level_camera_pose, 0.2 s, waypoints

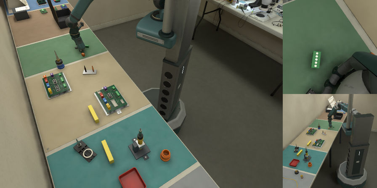R -468 850 1213, -41 80 44, 55 60 -58, 18, tips 20 5 125, 19 37 111, 5 40 64. Base. Camera 849, 1 75 66, 100 -1 0
R383712553459580544555560442018t500500500i500500500m500500500 B500500500

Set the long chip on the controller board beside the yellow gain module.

R383713553459580544555560442014t498507500i500502501m500501500
